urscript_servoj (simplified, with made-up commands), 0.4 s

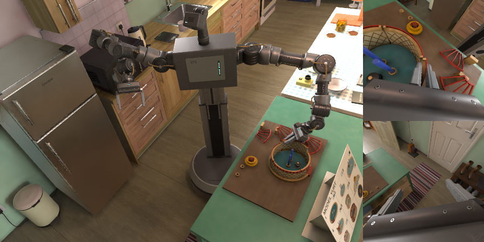R joints 5 118 23 143 -52 -4 -46, 444 -385 537, 76 14 -64, 35 -91 21, 110. L joints 77 77 -127 92 -25 39 -157, 354 433 111, 5 -70 -71, -100 -6 0, 11. Torso joints 899. Base. Camera 1461 110 1437, -69 -17 -70, -9 98 -15
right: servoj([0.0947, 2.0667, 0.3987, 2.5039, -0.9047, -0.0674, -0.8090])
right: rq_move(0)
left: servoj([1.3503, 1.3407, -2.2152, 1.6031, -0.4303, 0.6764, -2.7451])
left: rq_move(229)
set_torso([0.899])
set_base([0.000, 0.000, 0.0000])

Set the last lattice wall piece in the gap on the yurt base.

left: servoj([1.3192, 1.3163, -2.2113, 1.5803, -0.3973, 0.6781, -2.7349])
left: rq_move(254)
set_base([0.000, 0.000, -0.0004])
